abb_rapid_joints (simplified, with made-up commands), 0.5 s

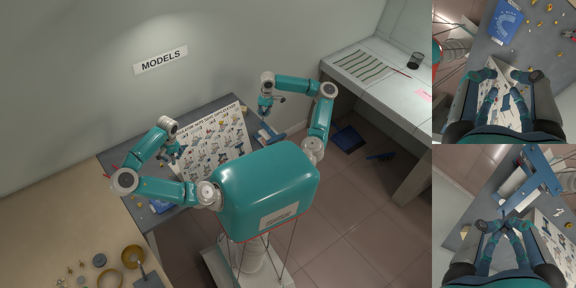R joints 92 70 -66 109 108 -99 -34, 420 -259 176, -5 -1 -100, -8 100 0, 9, tips 0 -10 123, 11 0 124, 0 12 123, -12 0 123. L joints 119 93 -86 129 -56 93 144, 311 302 230, 0 0 -100, 12 99 0, 34, tips 0 23 123, 24 0 123, 0 -24 123, -23 0 124. Torso joints 374. Base. Camera -627 569 1474, 57 -30 -77, -45 -89 2
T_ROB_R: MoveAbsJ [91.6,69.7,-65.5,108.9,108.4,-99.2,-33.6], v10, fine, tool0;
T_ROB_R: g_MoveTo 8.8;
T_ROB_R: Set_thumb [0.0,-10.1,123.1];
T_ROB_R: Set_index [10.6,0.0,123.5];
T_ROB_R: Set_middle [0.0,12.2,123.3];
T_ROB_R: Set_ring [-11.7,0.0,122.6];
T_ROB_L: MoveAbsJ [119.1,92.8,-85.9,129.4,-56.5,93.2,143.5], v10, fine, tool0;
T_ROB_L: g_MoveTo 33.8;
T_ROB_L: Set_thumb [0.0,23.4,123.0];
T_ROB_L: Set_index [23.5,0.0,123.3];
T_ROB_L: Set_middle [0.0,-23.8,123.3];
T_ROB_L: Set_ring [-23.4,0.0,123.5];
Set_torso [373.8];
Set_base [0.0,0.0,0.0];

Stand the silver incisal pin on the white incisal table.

T_ROB_R: MoveAbsJ [90.0,69.8,-66.0,110.0,107.0,-97.7,-33.4], v30, fine, tool0;
T_ROB_R: g_MoveTo 0.0;
T_ROB_R: Set_thumb [0.0,-1.8,118.9];
T_ROB_R: Set_index [-2.4,0.0,116.4];
T_ROB_R: Set_middle [0.0,0.0,117.2];
T_ROB_R: Set_ring [-1.4,0.0,117.3];
T_ROB_L: g_MoveTo 33.7;
T_ROB_L: Set_thumb [0.0,22.5,123.2];
T_ROB_L: Set_index [23.2,0.0,122.8];
T_ROB_L: Set_middle [0.0,-23.7,123.3];
T_ROB_L: Set_ring [-23.3,0.0,123.6];
